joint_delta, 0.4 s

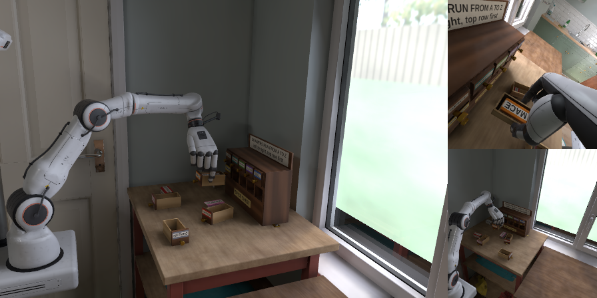R joints -18 31 63 -67 114 72, 694 87 135, 6 11 -99, 0 -99 -11, 30, tips 22 32 176, 22 101 178, 9 64 88, -15 61 79, -31 60 72. Torso joints 375. Base. Camera 193 -1229 600, 39 89 -25, 92 -39 3

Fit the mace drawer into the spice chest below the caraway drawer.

R510557412493507485485t502527494i503473493m500500500r500500500l501500500 B500500500
